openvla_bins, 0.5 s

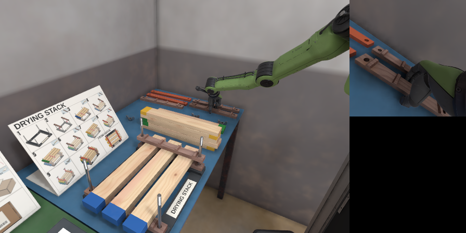R 229 -43 1285, -3 87 49, 49 -42 76, 43, tips 15 18 125, 24 76 126, 6 75 126, -10 40 66. Base. Camera 609, 3 -87 -50

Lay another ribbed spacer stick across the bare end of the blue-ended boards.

128 128 128 128 128 128 79 128 134 128 128 122 128 129 123 128 128 128 128 128 128 128
